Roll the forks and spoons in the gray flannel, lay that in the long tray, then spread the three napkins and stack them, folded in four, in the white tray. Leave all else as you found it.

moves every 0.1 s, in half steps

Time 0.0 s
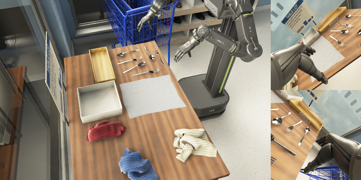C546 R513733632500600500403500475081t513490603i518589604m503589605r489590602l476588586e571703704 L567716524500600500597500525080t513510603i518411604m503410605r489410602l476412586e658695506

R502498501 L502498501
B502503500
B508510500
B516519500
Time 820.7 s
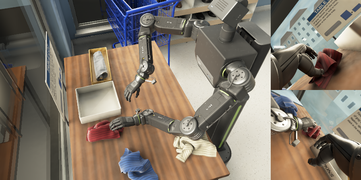C546 R490747469489599491424486437042t512512604i518567605m504567605r490567602l477568592e516676557 L463761428425562478559579518046t513490604i518432605m503432605r490431602l477429592e562718396

L490490492
L494486492
L500486494
L502486494
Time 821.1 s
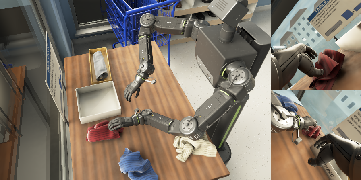C546 R490747469489599491424486437042t512512604i518567605m504567605r490567602l477568592e516676557 L462759426425562478559579518046t513490604i518432605m503432605r490431602l477429592e561717396

hold
hold
hold
hold
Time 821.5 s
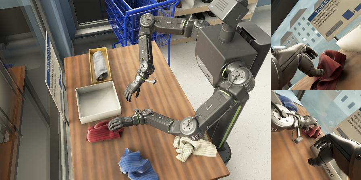C546 R490747469489599491424486437042t512512604i518567605m504567605r490567602l477568592e516676557 L462758426425562478559579518046t513490604i518432605m503432605r490431602l477429592e561717395

hold
L501500498501500496500
L499502496504502489500
L498504493505502478500
L497508491508502471500e492476485
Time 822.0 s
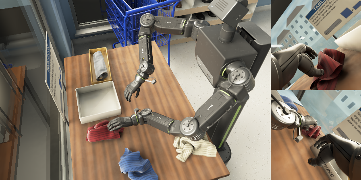C546 R490747469489599491424486437042t512512604i518567605m504567605r490567602l477568592e516676557 L462759425429568479565574519046t513490604i518432605m503432605r490431602l477429592e561716394

L497508491509502467500
L497508491509504465500
L497508491509504465500
L497508491509504467500
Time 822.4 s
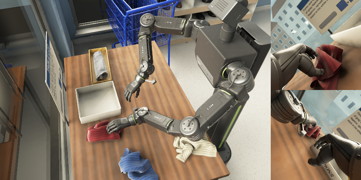C546 R490747469489599491424486437042t512512604i518567605m504567605r490567602l477568592e516676557 L461762424444581484578558521046t513490604i518432605m503432605r490431602l477429592e560712392

L497506491509502472500
L498504493508502477500
L499502496
hold
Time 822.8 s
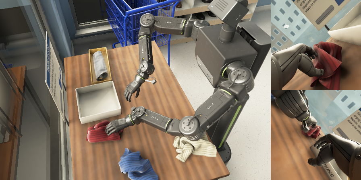C546 R490747469489599491424486437042t512512604i518567605m504567605r490567602l477568592e516676557 L461763423454588488585548522046t513490604i518432605m503432605r490431602l477429592e558709391

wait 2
Lt500497500i500502500m500502500r500502500
Lt500494500i500505500m500505500r500505500l500503500
Lm500505500
Lt500495500i500505500m500505500r500505500l500503500
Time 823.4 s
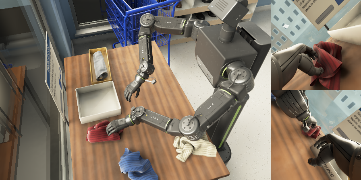C546 R490747469489599491424486437042t512512604i518567605m504567605r490567602l477568592e516676557 L461763423454588488585547522036t513485604i518436605m503436605r490435602l477432592e558709391

Lt500496500i500505500m500505500r500505500l500503500
Li500505500m500505500r500506500
Lt500497500i500505500m500505500r500506500l500503500
Lt500496500i500505500m500505500r500506500l500503500
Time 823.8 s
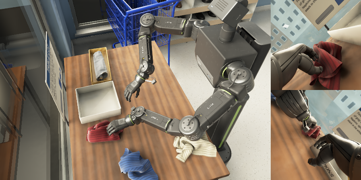C546 R490747469489599491424486437042t512512604i518567605m504567605r490567602l477568592e516676557 L461763423454588488585547522026t513482604i518442605m503442605r490442602l477435592e558709391

Li500505500m500505500r500506500
Lt500496500i500505500m500506500r500506500l500503500
Lt500496500i500505500m500506500r500506500l500503500
Lt500496500i500505500m500506500r500506500l500503500
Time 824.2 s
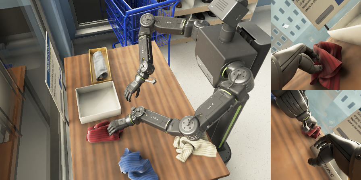C546 R490747469489599491424486437042t512512604i518567605m504567605r490567602l477568592e516676557 L461763423454588488585547522016t513477604i518448605m503449606r490450603l477439592e558709391

Lt500496500i500505500m500505500l500504500
Lt500496500i500504500
Lt500495500i500503500l500504500
Lt500495500l500505500
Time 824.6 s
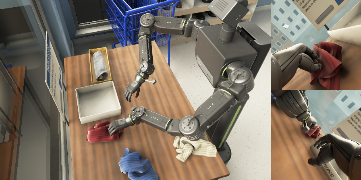C546 R490747469489599491424486437042t512512604i518567605m504567605r490567602l477568592e516676557 L461763423454588488585547522006t513472605i518453606m503453606r490453602l477443592e558709391

Lt499495500l500506499
Lt500491497i500506498m500504499r500505500l500509499
L502498501501500498500t502482492i499512495m501508497r500508500l500513500
L503494499t502483493i499511496l500511500
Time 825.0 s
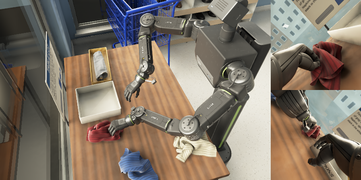C546 R490747469489599491424486437042t512512604i518567605m504567605r490567602l477568592e516676557 L461763423454588488585547522000t513464602i517457604m503456605r490458603l476455592e558709391

L504490499501502498500t501492497i500506498m500504498
L507482498501504496500t501495498i500504499m500503499
L509476497501504496500t501497499i500503499r500501500
L510470495502504494500t500499500i499502499m500502499l500501500e498474480
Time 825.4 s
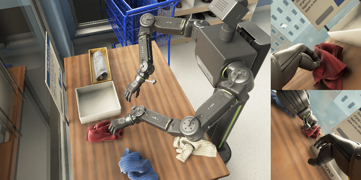C546 R490747469489599491424486437042t512512604i518567605m504567605r490567602l477568592e516676557 L462760423456589490587545521000t513464603i518457605m503457605r490461603l477459592e559707389

L511470493502504494500t500501500
L510470495502506494500t500501501i500501500m500501500
L508468494500506494500t500502501
L510468495500506494500
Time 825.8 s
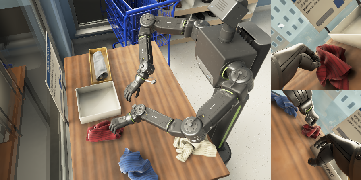C546 R490747469489599491424486437042t512512604i518567605m504567605r490567602l477568592e516676557 L463755422459591491589542518000t513467604i518457605m503457605r490461603l476460592e559703385

L510468495500506494500m500501500
L510470495503506492500
L508472496
L508478496502504494500
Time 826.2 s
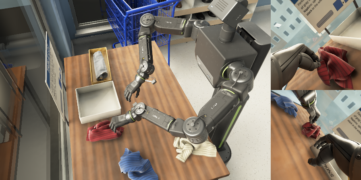C546 R490747469489599491424486437042t512512604i518567605m504567605r490567602l477568592e516676557 L464751421462592493591539516000t513467604i518457605m503458605r490461603l476460592e560699382

L505484497
Lt500501500
hold
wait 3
L504496499500502500500
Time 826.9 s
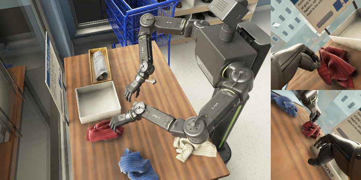C546 R490747469489599491424486437042t512512604i518567605m504567605r490567602l477568592e516676557 L465749421463593494591537516000t513468604i518458605m503458605r490461603l476460592e560697381

L507490498
L510482495500506500500
L513474492500508500500
L516468489500512500500e514474475
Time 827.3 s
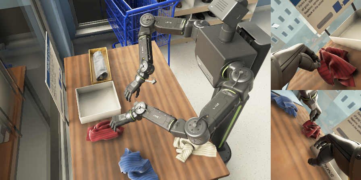C546 R490747469489599491424486437042t512512604i518567605m504567605r490567602l477568592e516676557 L466747420463593495592537513000t513469604i518458605m503458605r490461603l476460592e561696379

L518462489500514500500e515470473
L520460485500514500500e518470472
L521460488500514500500e520468471
L521458488500514500500
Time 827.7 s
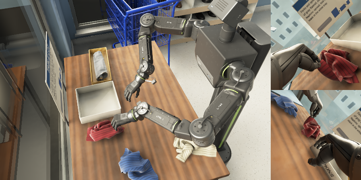C546 R490747469489599491424486437042t512512604i518567605m504567605r490567602l477568592e516676557 L468742418463593497592537507000t513469604i518458605m503458605r490461603l476460592e564691374

L523458487500514500500
L525456487502514501500
L527454488501514503500
L529452489501514503500
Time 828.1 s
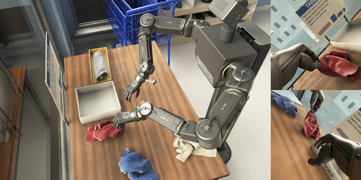C546 R490747469489599491424486437042t512512604i518567605m504567605r490567602l477568592e516676557 L472734416462592501592538498000t513469604i518458605m503458605r490461603l476460592e569686369

L529450489501514504500
L529450489499512504500
L529450489501512504500
L531450489501512503500
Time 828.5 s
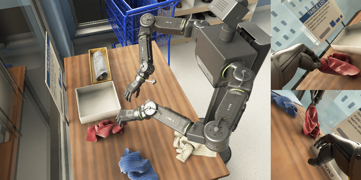C546 R490747469489599491424486437042t512512604i518567605m504567605r490567602l477568592e516676557 L477726414460592504591540492000t513469604i518458605m503458605r490461603l476460592e575682364

L531452489501512503500
L529454489499512502500
L525460489499510502500e523470487
L519470494501508503500
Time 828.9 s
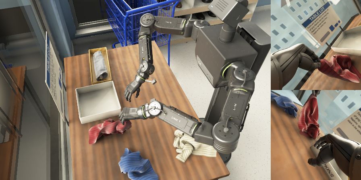C546 R490747469489599491424486437042t512512604i518567605m504567605r490567602l477568592e516676557 L481718412459591506590542486000t513469604i518458605m503458605r490461603l476460592e580677361

L514478496501506503500
L509488499
hold
hold
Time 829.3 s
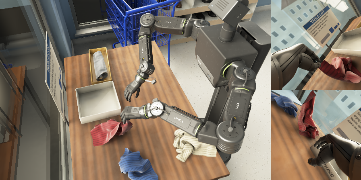C546 R490747469489599491424486437042t512512604i518567605m504567605r490567602l477568592e516675557 L483716411458590508589543484000t513469604i518458605m503458605r490461603l476460592e582675360

Li500496500m500495500r500493500l500496500
Ll500492501
Lr500494500l500493500
Lr500496500
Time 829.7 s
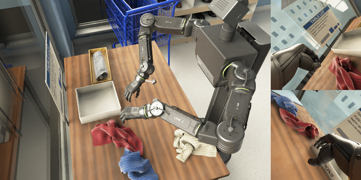C546 R490747469489599491424486437042t512512604i518567605m504567605r490567602l477568592e516675557 L483716411458591508589543484002t513469604i518454605m503454605r490455602l476454592e582675360

Ll500497500
L501498503
hold
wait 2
L509508499t500506500i500493500m500494500r500493500l500494500
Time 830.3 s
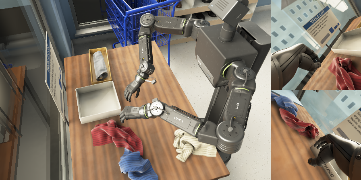C546 R490747469489599491424486437042t512512604i518567605m504567605r490567602l477568592e516675557 L483716411458591508589543484002t513469604i518453605m503453605r490453602l476451592e582675360

L517520493499498502500t500512500i500488500m500488500r500490500l500492500
L528542484500496506500t500513500i500487500m500487500l500488500
L540558473499492508500r500492500l501492500
L549572468501492511500l501494500
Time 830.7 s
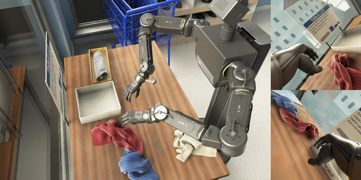C546 R490747469489599491424486437042t512512604i518567605m504567605r490567602l477568592e516675557 L487723408455589507588545486029t513481604i518440605m503440605r490441602l477439592e586680358

L554580465501492511500
L556584466501492511500
L556586464501492511500
L556584464501492511500e554546497
